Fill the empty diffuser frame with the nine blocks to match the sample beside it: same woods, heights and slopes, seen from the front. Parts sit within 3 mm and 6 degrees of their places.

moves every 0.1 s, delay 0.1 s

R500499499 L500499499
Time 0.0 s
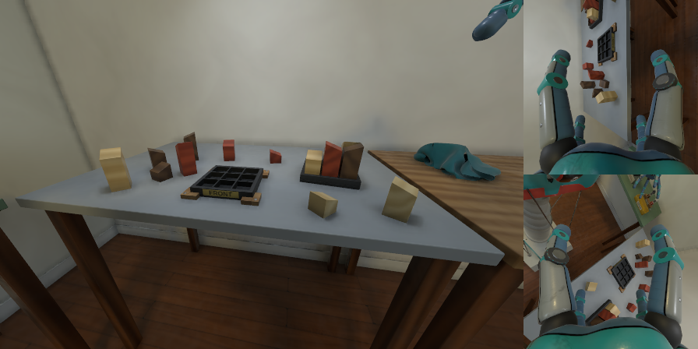C524 R540471295420560489483496599126t500427623i572500623m500572623r428500623e620490266 L404497280561552560547537420126t500573623i573500623m500427623r427500623e366522198 E506523

E500510
E500533
E500560
E500575
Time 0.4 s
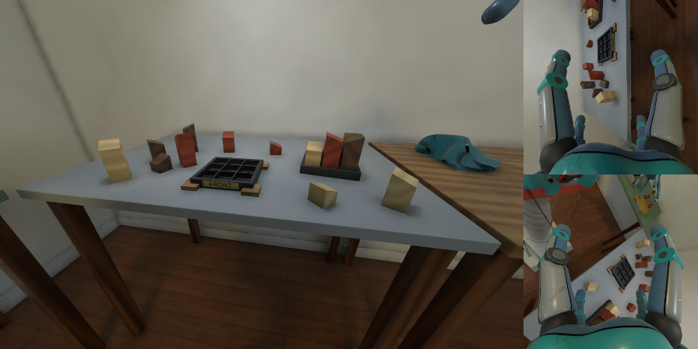C528 R540469295420560489483496599126t500427623i572500623m500572623r428500623e620488266 L404495280561552560547537420126t500573623i573500623m500427623r427500623e366520198 E506527

E500567
hold
hold
hold
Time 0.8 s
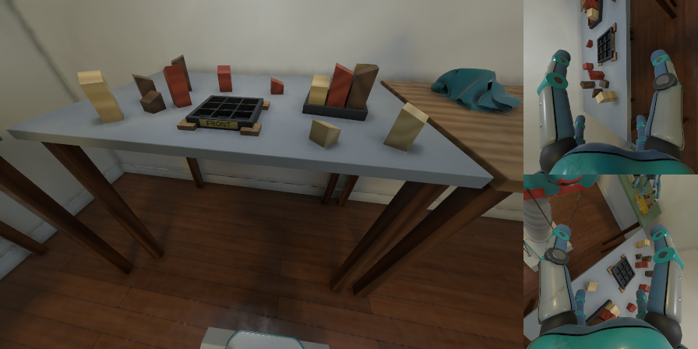C543 R540462297420560489483496599126t500427623i572500623m500572623r428500623e620482268 L404488282561552560547537420126t500573623i573500623m500427623r427500623e366513200 E506543

hold
hold
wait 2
R500497500 L500498500
R500493500e501494499 L500494500e502500505
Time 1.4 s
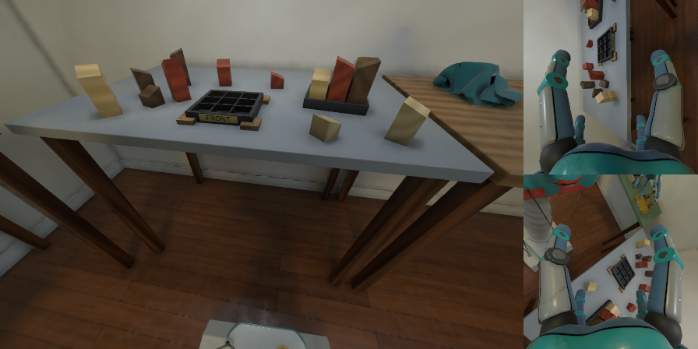C544 R540462297420560489483496599126t500427623i572500623m500572623r428500623e620481268 L404488282561552560547537420126t500573623i573500623m500427623r427500623e366513201 E506543

R500488499e501487498 L500487499e504497509
R500481498e501481497 L500481499e504492509
R500477499e501477498 L500476499e502486509
R500472500e500473499 L500472500e499482510
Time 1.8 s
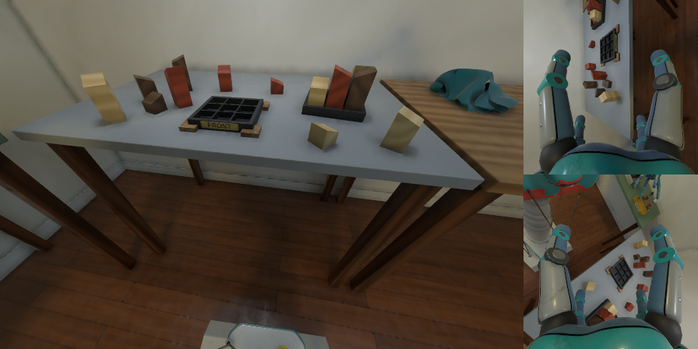C544 R540461297420560489483496599126t500427623i572500623m500572623r428500623e620482268 L404488282560552560547538420126t500573623i573500623m500427623r427500623e367517204 E506543

R500473500e500474499 L500473500e499481509
R500476499e500477499 L500476499e501483506
R500478499e500479498 L500478499e502483503
R500478499e500479498 L500478500e502482503
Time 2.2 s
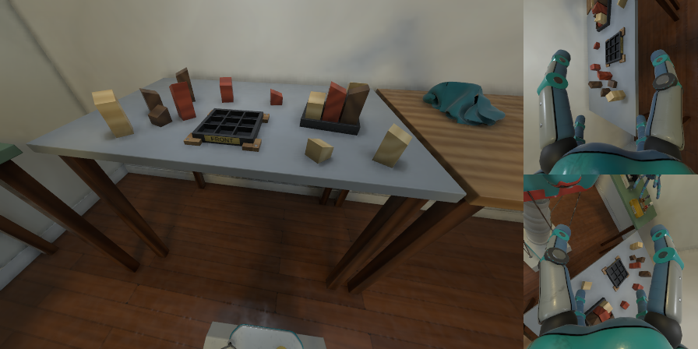C544 R541460298420560489483496599126t500427623i572500623m500572623r428500623e620479267 L404487282560552560548537420126t500573623i573500623m500427623r427500623e367518208 E506543

R499478499e500479498 L500478500e502482503
R499479500e500479498 L500479499e502482502
R500479500e500479498 L500479499e502483502
R500478499e500479499 L501478500e502482503
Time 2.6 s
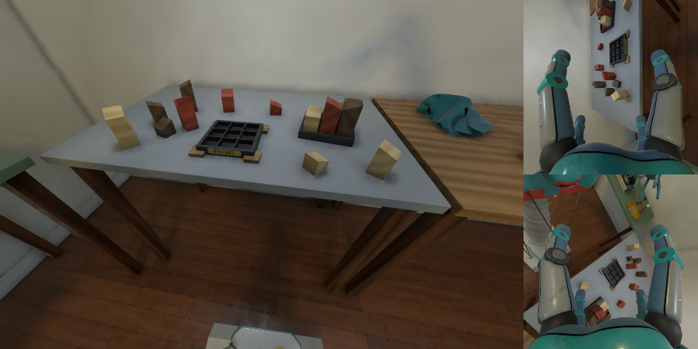C544 R540461298420560489483496599126t500427623i572500623m500572623r428500623e620480267 L404487282560552561548537420126t500573623i573500623m500427623r427500623e367520209 E506543

R500478499e500479499 L501478500e502481503
R500478500e500479499 L500478499e502482503
R500478500e500479499 L500478499e502482504
R500480500e500480498 L500480500e503483503
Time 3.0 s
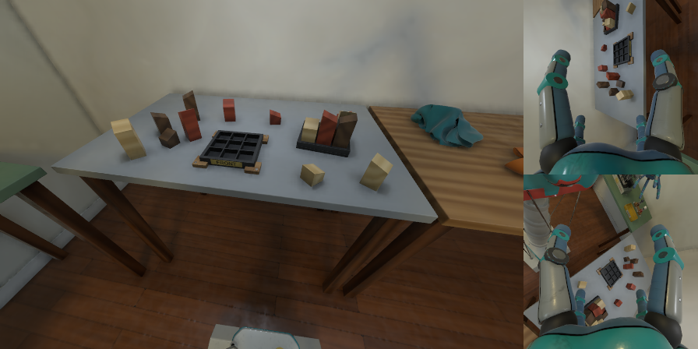C544 R540461298420560489483496599126t500427623i572500623m500572623r428500623e620479267 L404487282560552561548537420126t500573623i573500623m500427623r427500623e368520211 E506543

R500485499e501484497 L500486500e506487500
R500492499e501491497 L500492499e506494500
hold
hold
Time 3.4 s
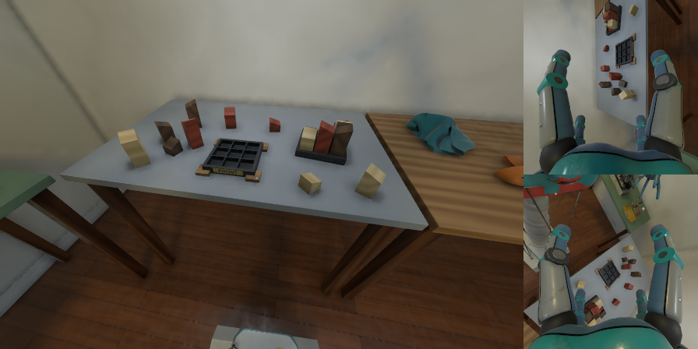C543 R540463298420560489483496599126t500427623i572500623m500572623r428500623e620480266 L404490282560552561548537420126t500573623i573500623m500427623r427500623e370523211 E506543

hold
hold
hold
B500500503
B502500510
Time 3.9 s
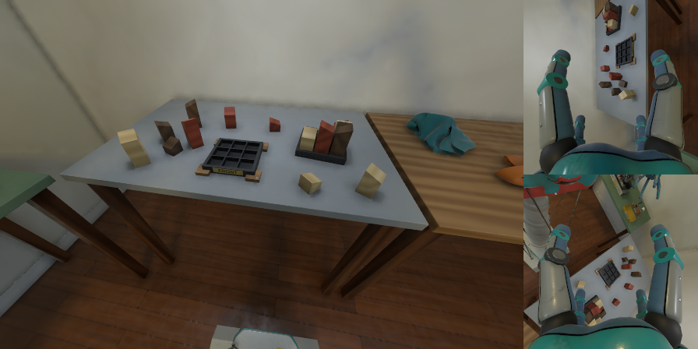C544 R540463298420560489483496599126t500427623i572500623m500572623r428500623e620480266 L404489282560552561548538420126t500573623i573500623m500427623r427500623e370522211 E506543

B504500521
B505500533
R499499500 L499499499 B506501542
B508502550
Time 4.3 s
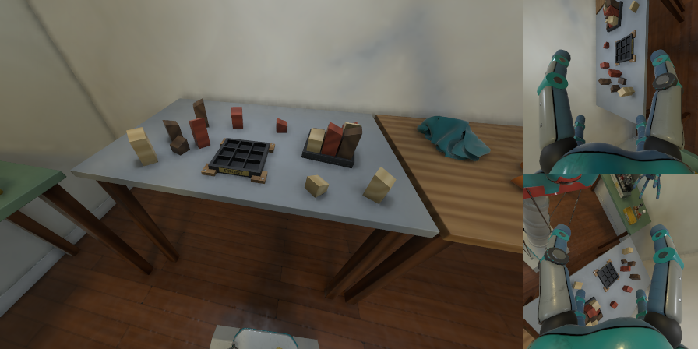C543 R540463298420560489483496599126t500427623i572500623m500572623r428500623e619480268 L404489282560552561548538420126t500573623i573500623m500427623r427500623e370522210 E506543

R499499501 B510503557
B512505564
L499499500 B512506568
B513508567
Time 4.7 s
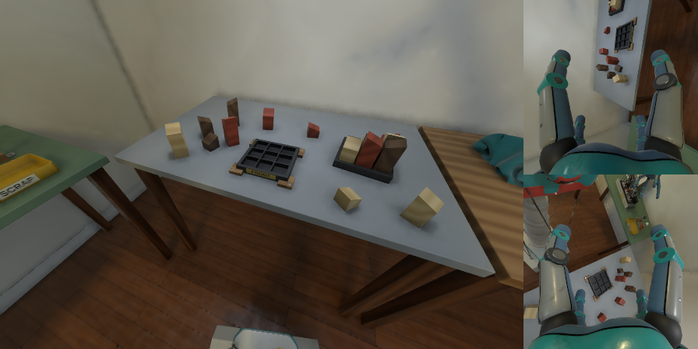C543 R540463298420560489483496599126t500427623i572500623m500572623r428500623e618480270 L404489282560552561548538421126t500573623i573500623m500427623r427500623e370523208 E506543

B513510566
B514512565
B514514564
R499499500 B513515563
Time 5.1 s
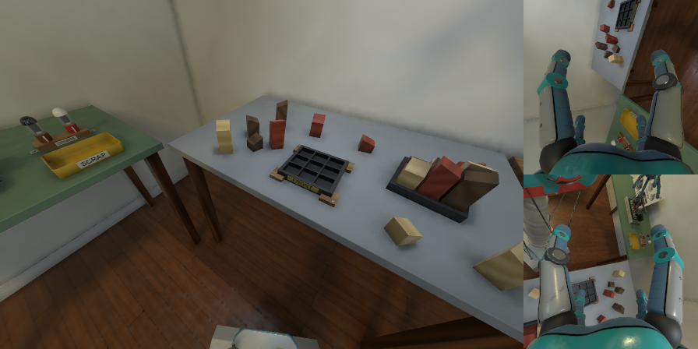C543 R540463298420560489483496599126t500427623i572500623m500572623r428500623e618480271 L403489282560552561548538421126t500573623i573500623m500427623r427500623e370523208 E506543

B512517560
B511520555
B510522550
B509524545
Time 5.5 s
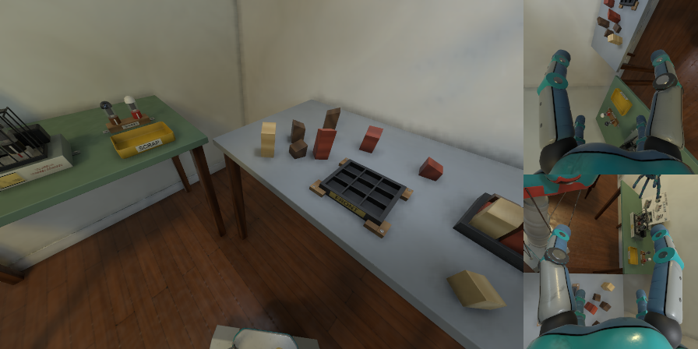C543 R540463298420560489483496599126t500427623i572500623m500572623r428500623e620480266 L403489282560552561548538421126t500573623i573500623m500427623r427500623e370523211 E506543

B508525537
B506527529
L500499500 B504529519
B502530509
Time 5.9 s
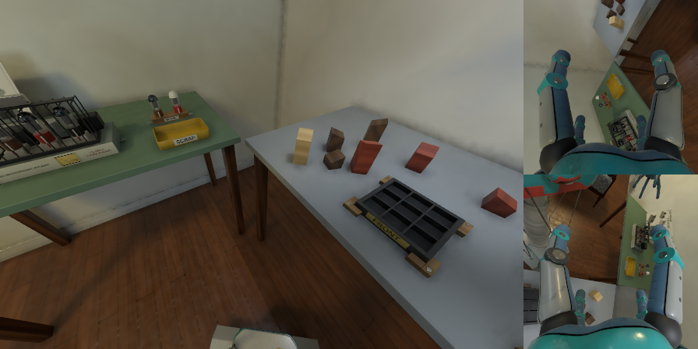C544 R540463298420560489483496599126t500427623i572500623m500572623r428500623e620480266 L403489282560552561548538420126t500573623i573500623m500427623r427500623e370522211 E506543

R501498499 B499531501
B498531498
R500498496 L500498497 B504531501
B518531502
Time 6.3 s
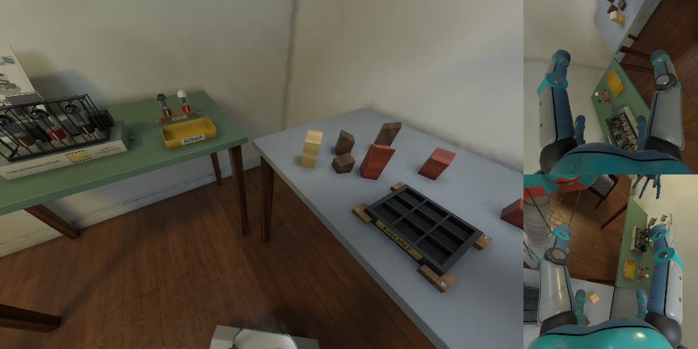C544 R540463298420560489483496599126t500427623i572500623m500572623r428500623e620480266 L403489282560552561548537420126t500573623i573500623m500427623r427500623e370522211 E506543

B534530489
B545528480
B549527478
R501498498 L500498499 B545526478
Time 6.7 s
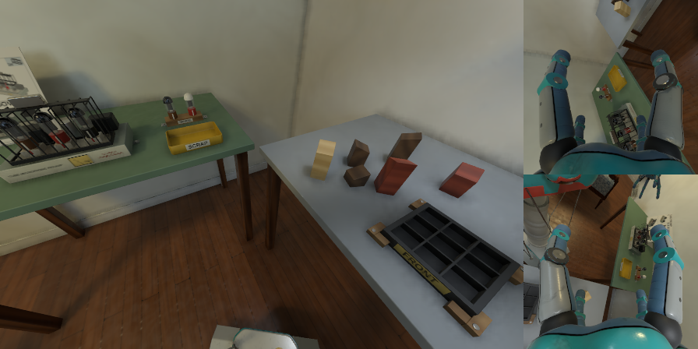C544 R540463298420560489484496599126t500427623i572500623m500572623r428500623e620480268 L403489282560552561548537420126t500573623i573500623m500427623r427500623e370522213 E506543

B536526478
L500498497 B522526477
B509526474
B504525467
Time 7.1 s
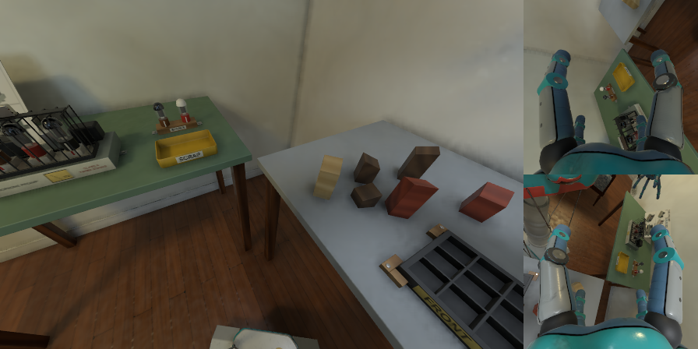C544 R540463298420560489483496599126t500427623i572500623m500572623r428500623e621480263 L404489283560552560548537420126t500573623i573500623m500427623r427500623e369522213 E506543

B505524469
B506523460
L501500503500501500500 B508523441
L501499500500501500500 B509522431
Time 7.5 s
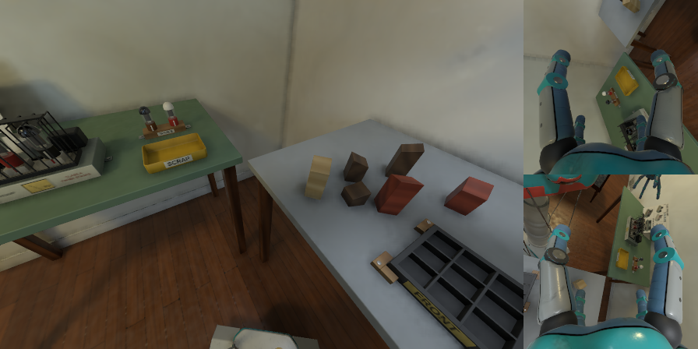C544 R540463298421560489483496599126t500427623i572500623m500572623r428500623e621480265 L404489283560552560548537420126t500573623i573500623m500427623r427500623e370522214 E506543

R500499498 L500499499 B511520419
R501499500 B512518411
L501499501 B513517401
R501499500 L501499501 B513515395
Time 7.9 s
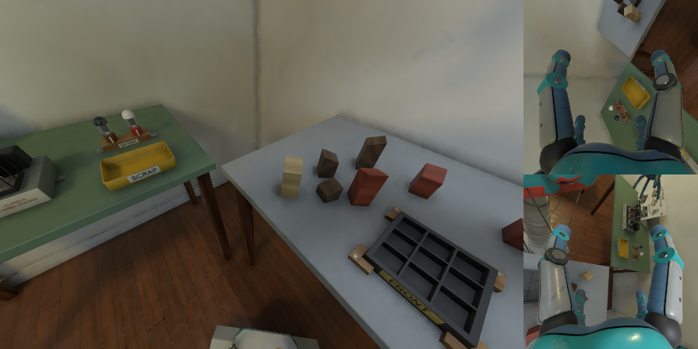C544 R541463298420560489483496599126t500427623i572500623m500572623r428500623e621480263 L404489283561552560547537420126t500573623i573500623m500427623r427500623e369522216 E506543

B514512395
R501499499 B514509397
B514508399
B513506405
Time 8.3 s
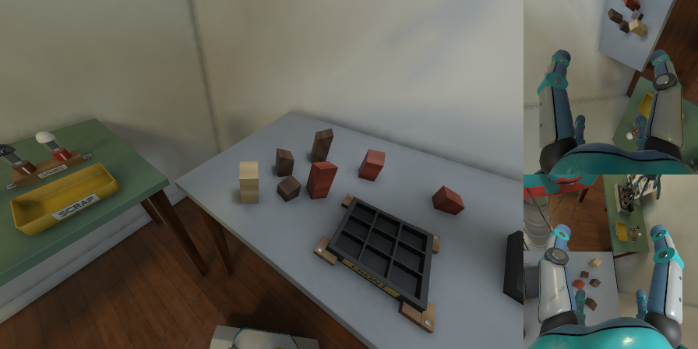C544 R541463298420560489483496599126t500427623i572500623m500572623r428500623e622480262 L404489283561552560547537420126t500573623i573500623m500427623r427500623e369522217 E506543

B512503413
B511501425
R500499500 B509499437
B508497449
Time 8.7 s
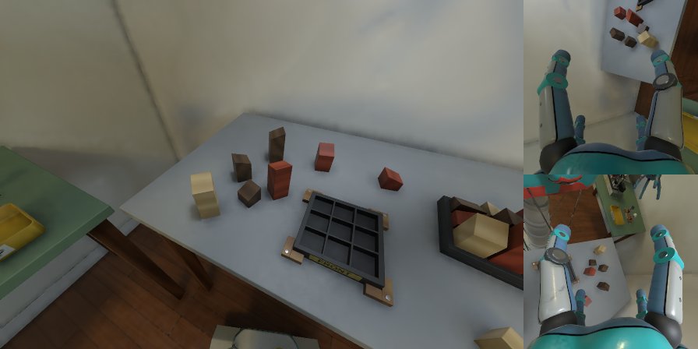C544 R541463298420560489483496599126t500427623i572500623m500572623r428500623e620480265 L404489283561552560547537420126t500573623i573500623m500427623r427500623e370522212 E506543

L499499498 B507495463
B505494477
R500499500 L500499499 B503494490
R498498499 L499498497
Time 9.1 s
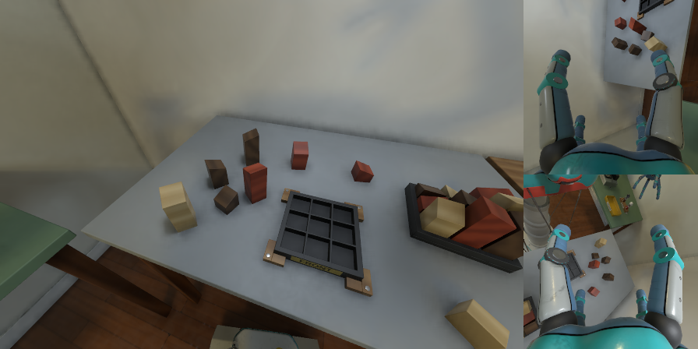C544 R541463298420560489483496599126t500427623i572500623m500572623r428500623e620480265 L404489283561552560547537420126t500573623i573500623m500427623r427500623e369522212 E506543

hold
hold
hold
hold
